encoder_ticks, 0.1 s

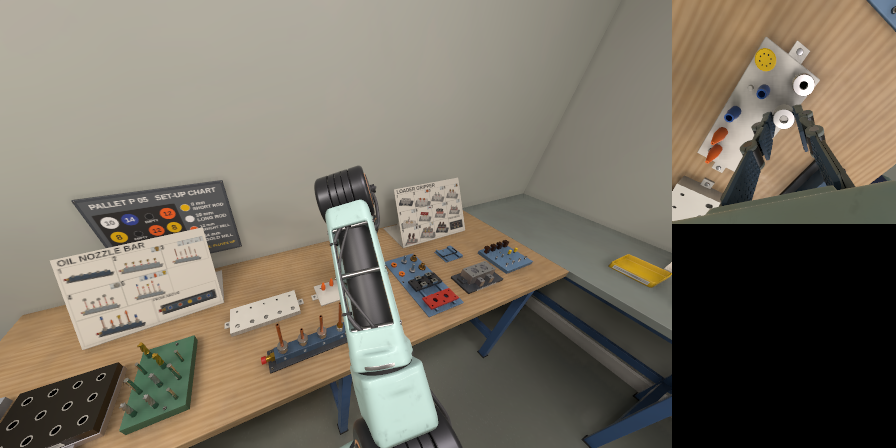R joints 6 51 -25 89 27 45 -3, 540 -214 55, 0 0 -100, -63 -78 0, 30. Torso joints 404. Base. Camera 3 102 739, 77 -31 -55, -37 -93 0
2117,2631,1769,3066,2359,2562,2013,30,404,0,0,2048

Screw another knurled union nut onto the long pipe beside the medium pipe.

2129,2568,1803,3098,2295,2572,1861,0,404,0,0,2048
